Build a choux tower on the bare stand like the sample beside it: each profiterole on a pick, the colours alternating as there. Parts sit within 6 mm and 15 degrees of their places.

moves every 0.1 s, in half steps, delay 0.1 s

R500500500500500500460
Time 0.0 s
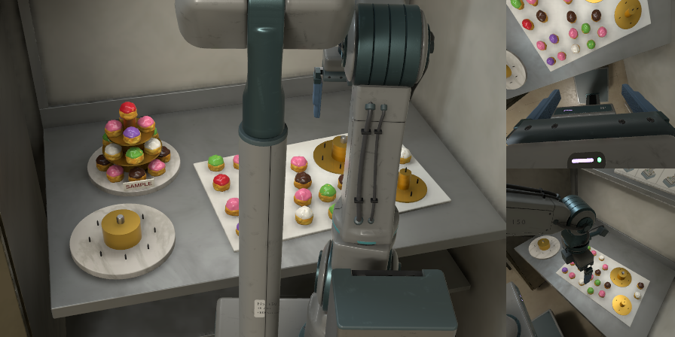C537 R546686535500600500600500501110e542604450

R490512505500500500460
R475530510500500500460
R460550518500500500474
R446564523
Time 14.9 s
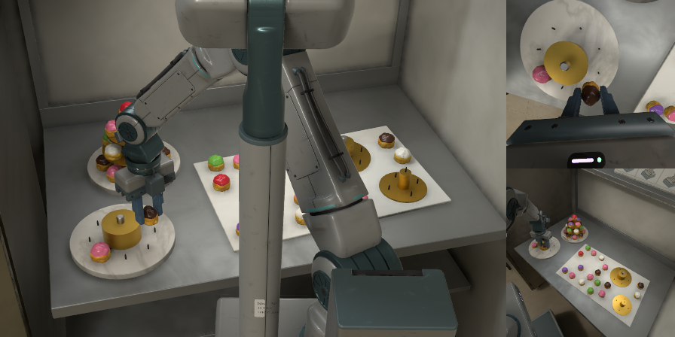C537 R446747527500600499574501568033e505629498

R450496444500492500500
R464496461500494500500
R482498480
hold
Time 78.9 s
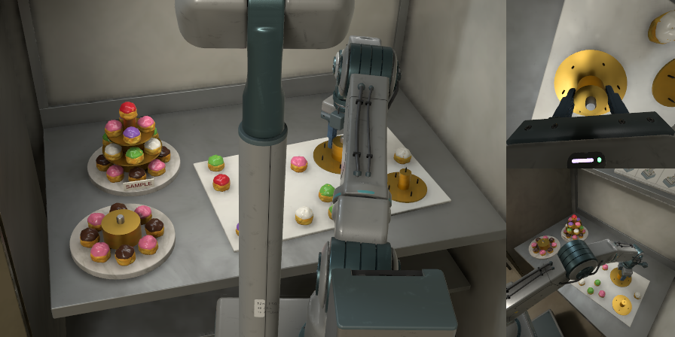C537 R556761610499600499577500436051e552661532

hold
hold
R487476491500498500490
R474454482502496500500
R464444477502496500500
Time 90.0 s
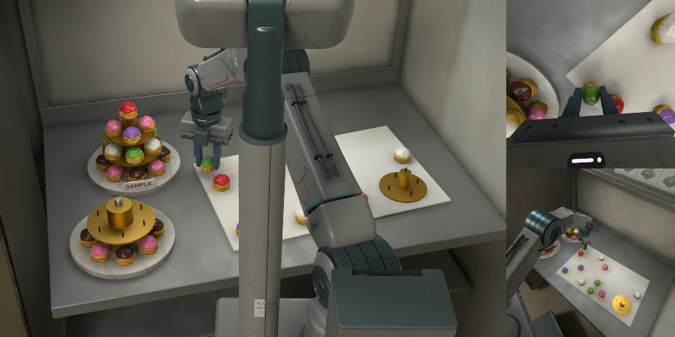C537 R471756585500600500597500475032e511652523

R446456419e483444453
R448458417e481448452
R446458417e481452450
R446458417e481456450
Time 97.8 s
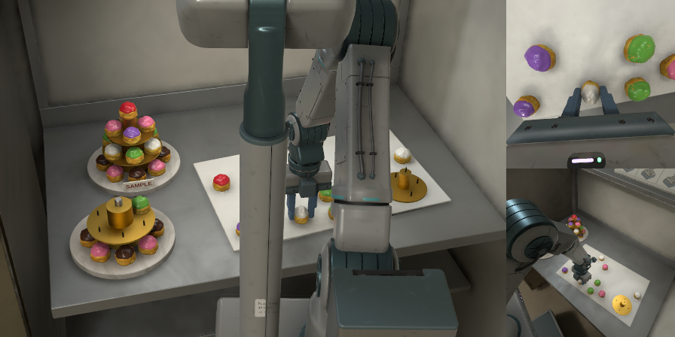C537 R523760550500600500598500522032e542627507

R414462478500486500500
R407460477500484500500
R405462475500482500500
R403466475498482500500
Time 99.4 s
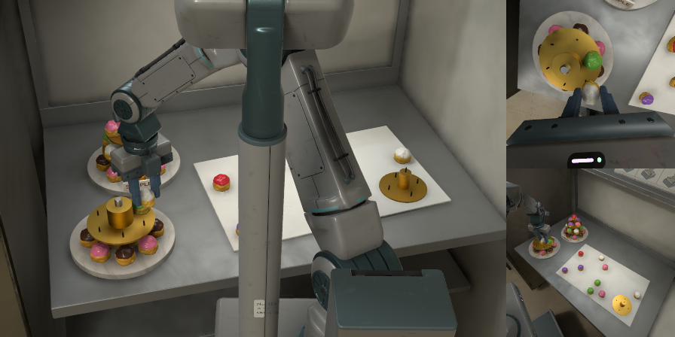C537 R446735531500600499576500565032e509625495

hold
R500500500500500502500
hold
hold
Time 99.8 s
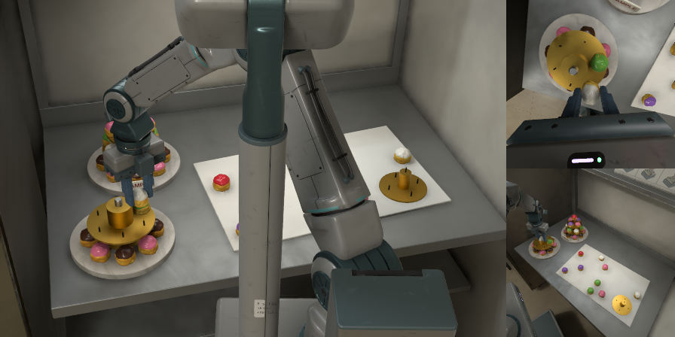C537 R446735531500600500576501565032e509625495

R504518498
R506538495
R506548495
R504544496
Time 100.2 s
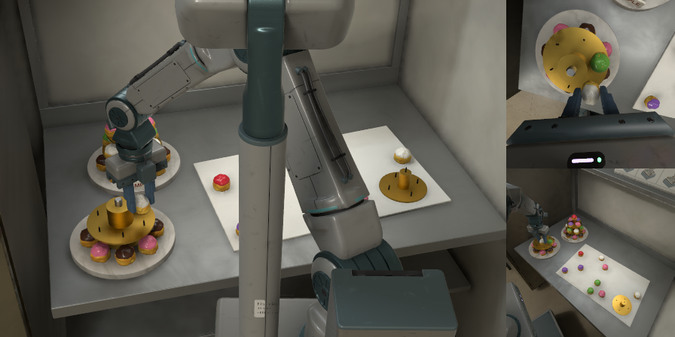C537 R447743530500600499576501565032e507627497

R502536498
R502528500e493514515
R500522500e497512512
R500516500
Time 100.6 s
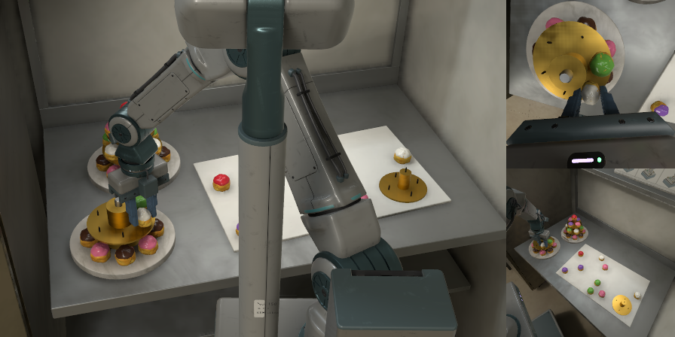C537 R447748530500600499576501565032e505630500

R500510500
R502506500
hold
hold
hold
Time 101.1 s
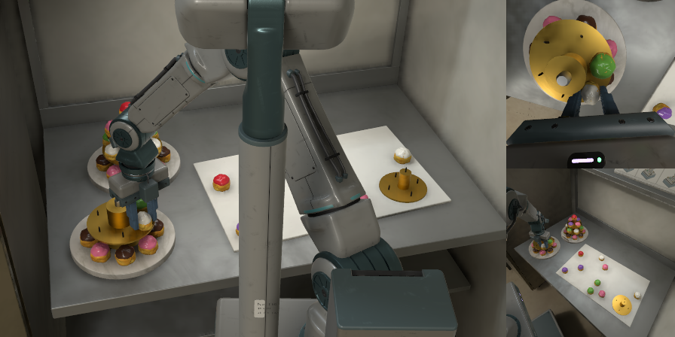C537 R447750530500600500576501565032e505631500

R500502500500500500514
hold
hold
hold
R500484500500500500506
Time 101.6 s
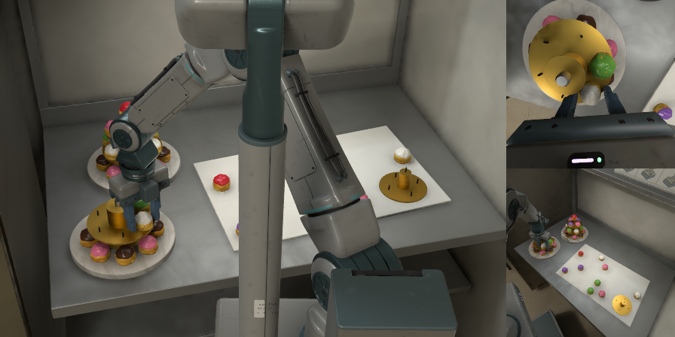C537 R447750530500600500576501565046e505631500

R500458500
R512446503500502500500
R529454507500504500500
R553472513500506500500
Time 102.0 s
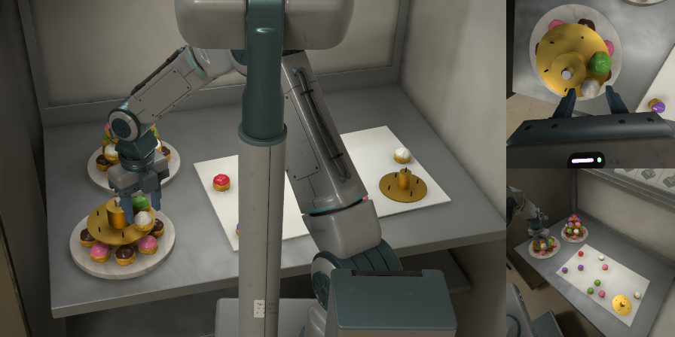C537 R449742530500600500577500564052e509626497

R583490522500506500500
R601504524500508500500
R605512526500510500500
R605514526500510498500
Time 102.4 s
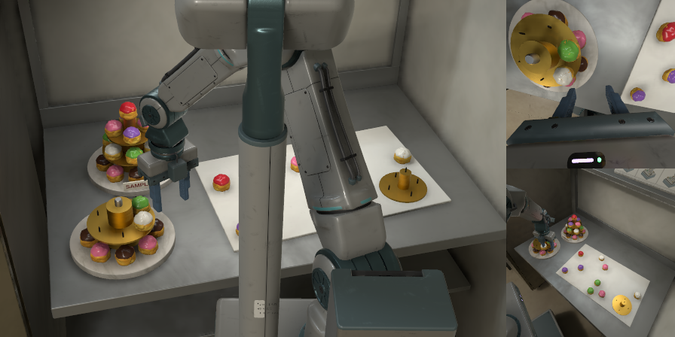C537 R467740535499600500580501560052e520621495

R605516528498510498500
R605516528500512500500
R605516526500512500500
R605514524500512500500
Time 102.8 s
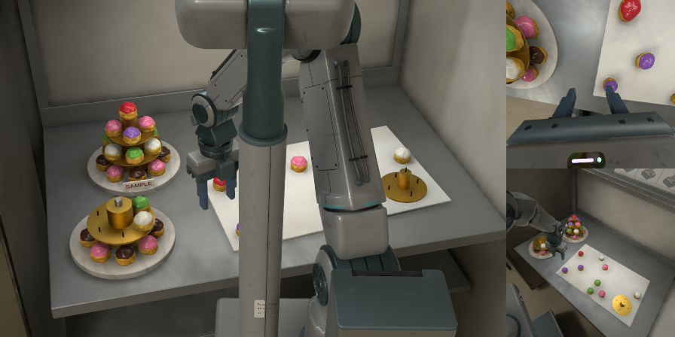C537 R490744541500600500585500553052e530619496

R605516526500512500500
R605516528500510498500
R605516528500510498500
R603516526500510500500
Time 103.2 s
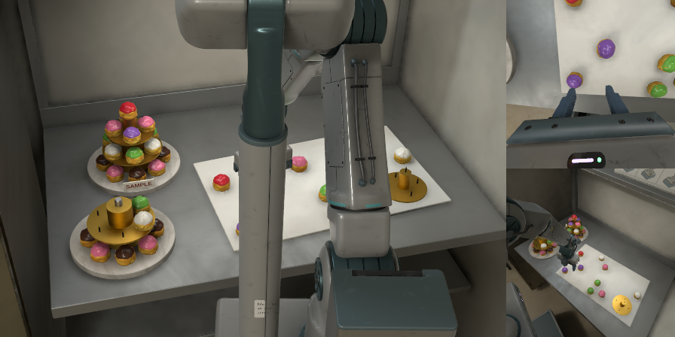C537 R513747546500600500589500546052e540620498

R605516526500512500500
R603516526500510500500e554510515
R601514526500508500500e556512515
R589512524500508500500e545512512
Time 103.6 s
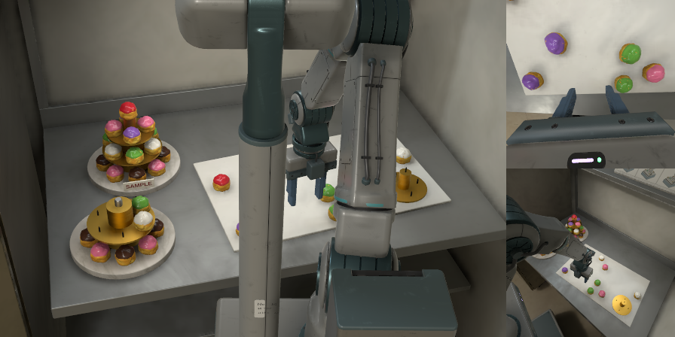C537 R538751552499600499593501538052e552622501

R568510518500506498500e533512509
R541506510500504498500e520508504
R517504504e508502501
hold
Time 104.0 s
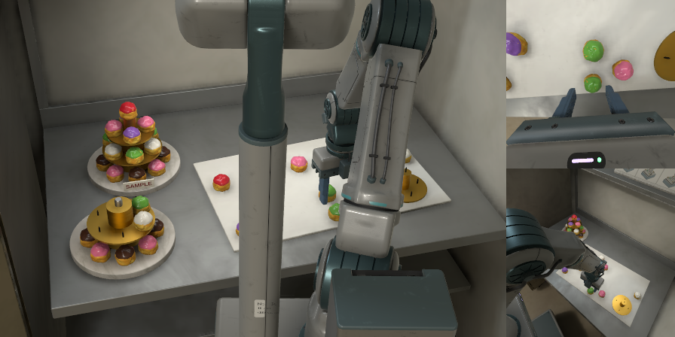C537 R548752555500600499594501535052e557624502

R500500500
hold
R500508500
R500528500
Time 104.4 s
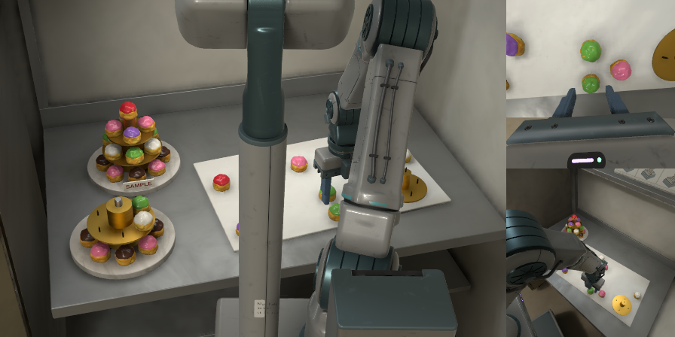C537 R548753555500600499594500535052e557624503

R500540500
R500538500
R498528500
R500520500
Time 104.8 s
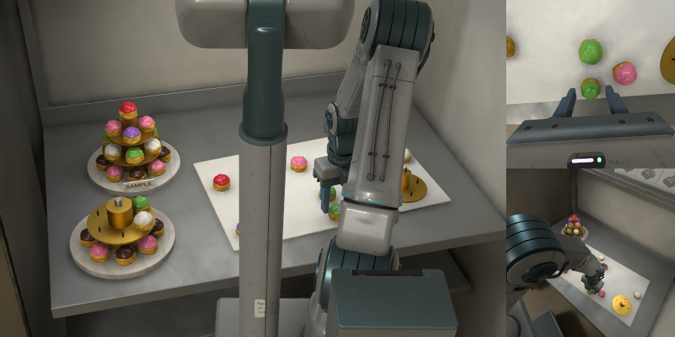C537 R548760555500600499594501535052e557628508

R500512500
R500506500
R500504500
hold
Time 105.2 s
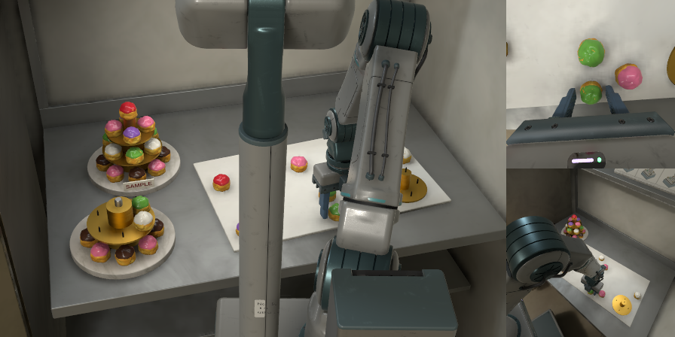C537 R548763555500600499594500535052e557629509

hold
R500498500502500500493
hold
R500500498500500500493
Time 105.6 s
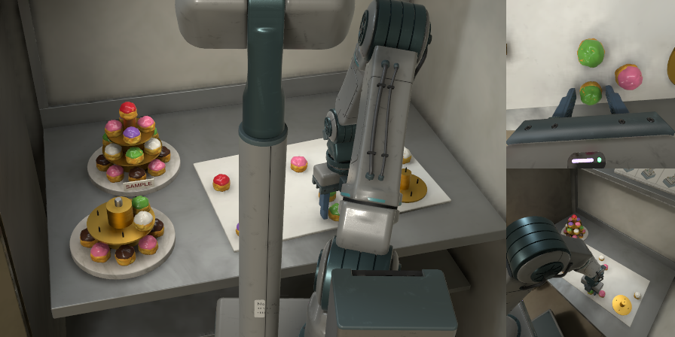C537 R548763555500600500594500535045e557629509

hold
R500500500500500500493
hold
hold
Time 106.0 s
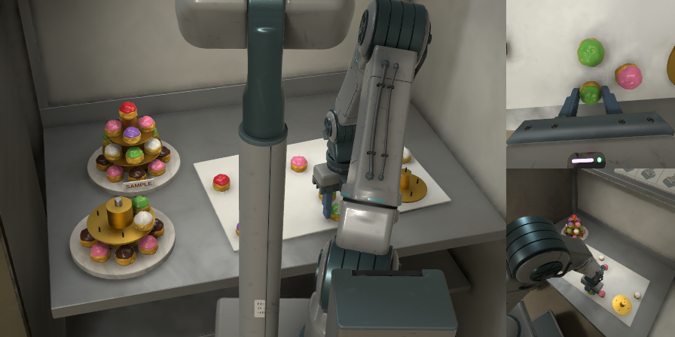C537 R548763555500600500594500535037e557629509

R500500500500500500493
hold
hold
hold
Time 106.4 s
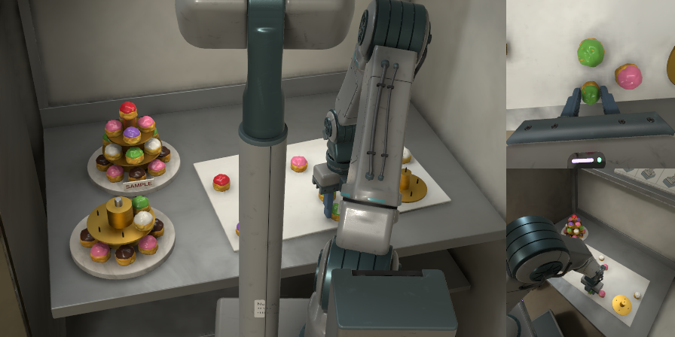C537 R548763555500600500594500535033e556629509

R473494493500500500496
R444486483500502500500
R421478475500506500500
R407474471500506500500
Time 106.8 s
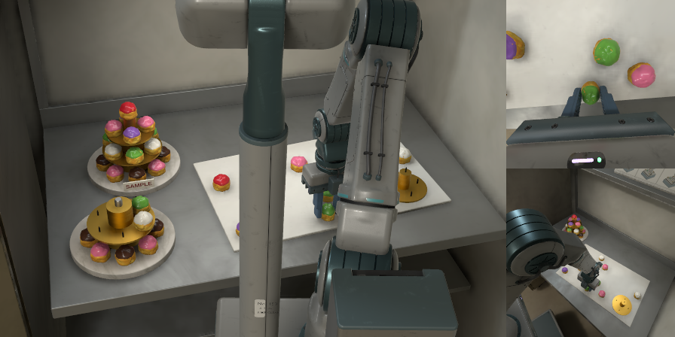C537 R538760552500600500595500533033e550626507

R401474469498506500500
R399474470498506500500
R399474470500508502500
R400474467500508502500
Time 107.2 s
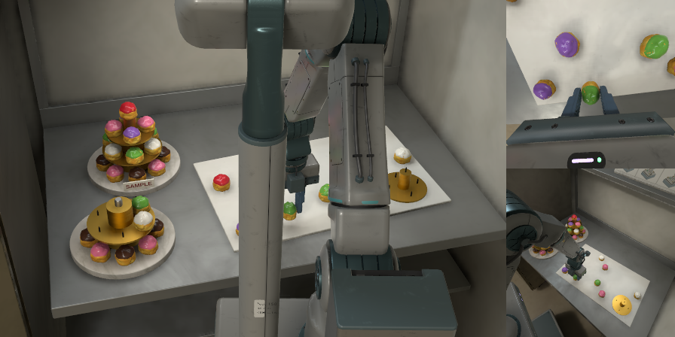C537 R516754545500600500596500528033e537622501

R401474469500508500500
R399474472500506500500
R399474470500506500500
R401474469500508500500
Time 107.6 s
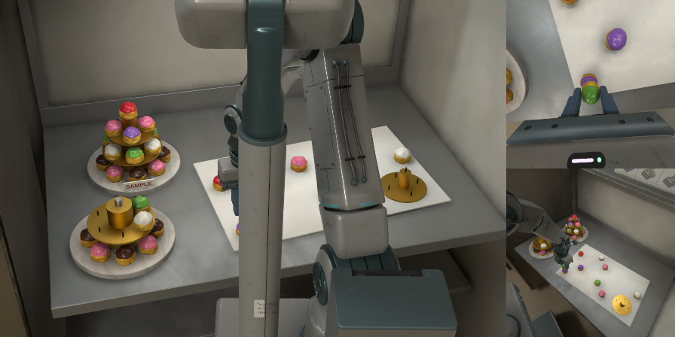C537 R494749539500600500597500523033e525620496

R401474469500508500500
R399474470500508502500
R399474470498508502500
R401474471498506500500
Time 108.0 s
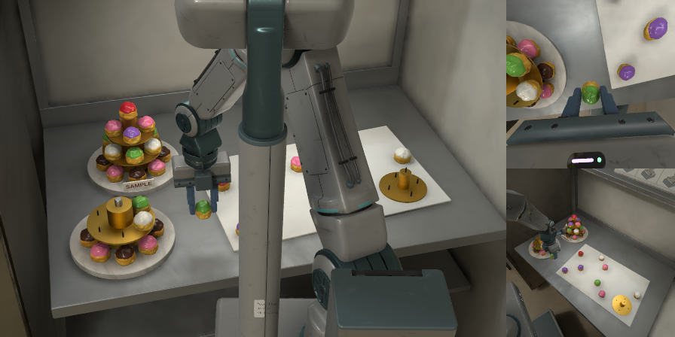C537 R472743532500600500599500516033e516620491

R401476471500506500500
R399476470500506500500
R401476469500506500500
R407478473500506500500
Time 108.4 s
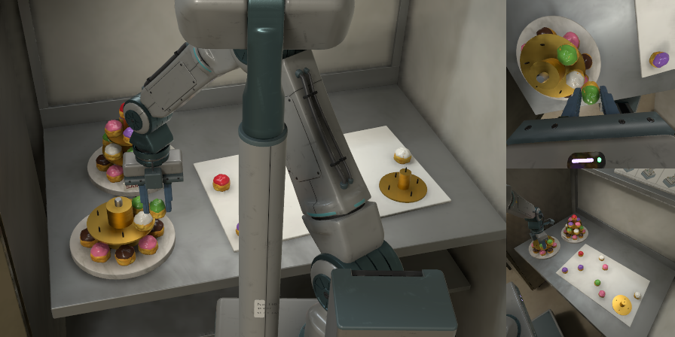C537 R449738526501600499599499512033e505623488

R425482477500504502500
R448486483500502502500
R473492493
hold
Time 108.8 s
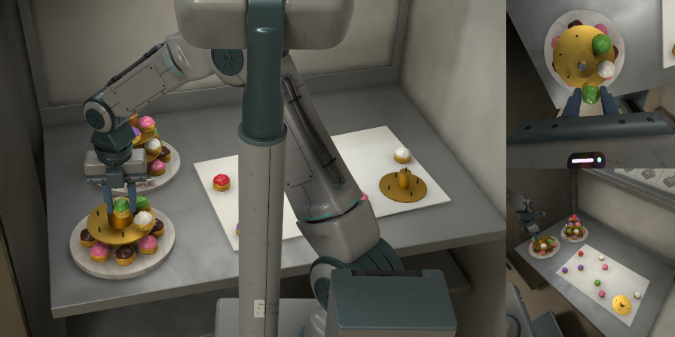C537 R437735523500600499600500510033e500625487

hold
R502500500
R500502498
R502520496
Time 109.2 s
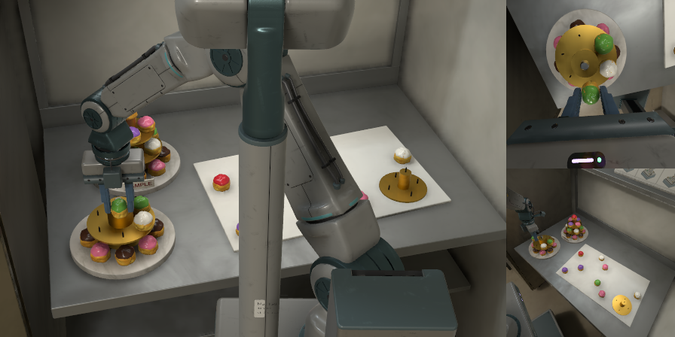C537 R437735522500600499600500510033e500625487

R503538494
R501546494
R499544494
R502536496
